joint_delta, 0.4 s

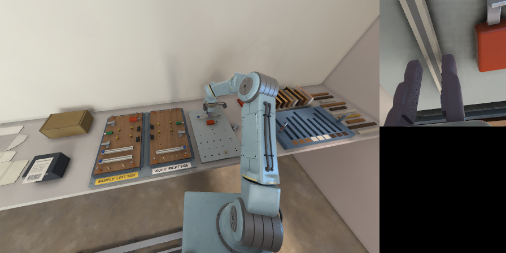R joints 8 53 26 82 -42 60 -92, 657 74 29, 0 0 -100, -98 -21 0, 22. Torso joints 486. Base. Head 2 49. Camera 17 187 654, 65 2 -76, 3 -100 0

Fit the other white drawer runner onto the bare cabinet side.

R494517496492498488508500 E500500
